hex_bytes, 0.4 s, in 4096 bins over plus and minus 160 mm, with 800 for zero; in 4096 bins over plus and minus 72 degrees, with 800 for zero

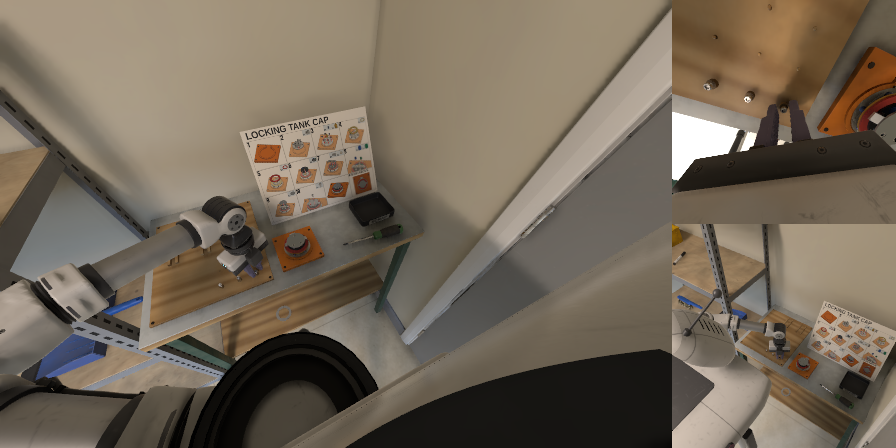R -226 558 307, 0 100 0, 53 0 85, 17. Base. Camera 1389, 0 76 65, 100 0 0

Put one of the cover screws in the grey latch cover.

8028037C8800800800FFF800800800
